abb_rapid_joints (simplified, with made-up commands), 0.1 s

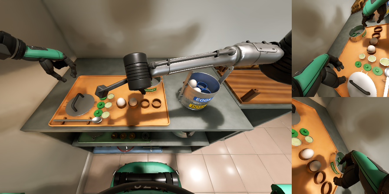R joints 107 23 -96 122 48 -90 75, 455 20 935, 20 -24 -95, 93 34 11, 29, tips 15 16 125, 15 78 125, 6 44 74, -10 40 66, -21 39 59. L joints 96 90 -76 116 99 -62 -9, 472 321 978, 0 1 -100, -82 57 0, 22, tips 14 -29 125, 24 -65 125, 7 -66 125, -10 -40 66, -22 -39 59. Torso joints 203. Base. Head 0 42. Camera 158 0 1243, 62 0 -79, 0 -100 0
T_ROB_R: MoveAbsJ [106.9,23.4,-96.1,121.7,47.9,-90.4,75.2], v10, fine, tool0;
T_ROB_R: g_MoveTo 29.1;
T_ROB_R: Set_thumb [14.5,16.4,124.5];
T_ROB_R: Set_index [14.9,77.6,125.4];
T_ROB_R: Set_middle [6.2,43.5,73.9];
T_ROB_R: Set_ring [-10.0,40.4,65.8];
T_ROB_R: Set_little [-21.1,39.5,59.3];
T_ROB_L: MoveAbsJ [96.2,89.5,-76.5,116.2,99.3,-62.0,-9.1], v10, fine, tool0;
T_ROB_L: g_MoveTo 21.6;
T_ROB_L: Set_thumb [14.4,-28.6,124.8];
T_ROB_L: Set_index [23.7,-64.9,125.4];
T_ROB_L: Set_middle [6.6,-65.6,125.4];
T_ROB_L: Set_ring [-9.8,-39.9,65.9];
T_ROB_L: Set_little [-21.6,-39.4,59.0];
Set_torso [202.7];
Set_base [0.0,0.0,0.0];
Set_head [0.0,41.9];

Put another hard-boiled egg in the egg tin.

T_ROB_R: MoveAbsJ [106.4,18.5,-99.0,119.1,46.2,-86.3,69.6], v300, fine, tool0;
T_ROB_R: g_MoveTo 29.0;
T_ROB_R: Set_thumb [14.6,16.2,124.5];
T_ROB_R: Set_index [14.9,77.7,125.4];
T_ROB_R: Set_middle [6.3,43.5,74.0];
T_ROB_R: Set_ring [-10.0,40.5,65.9];
T_ROB_R: Set_little [-21.6,39.3,59.3];
T_ROB_L: MoveAbsJ [96.1,89.6,-76.6,116.3,99.3,-61.9,-9.1], v20, fine, tool0;
T_ROB_L: g_MoveTo 21.8;
T_ROB_L: Set_thumb [14.5,-28.3,124.9];
T_ROB_L: Set_middle [6.6,-65.7,125.4];
T_ROB_L: Set_ring [-9.8,-39.8,65.9];
T_ROB_L: Set_little [-21.4,-39.5,59.1];
Set_torso [203.6];
Set_base [0.2,0.0,0.0];
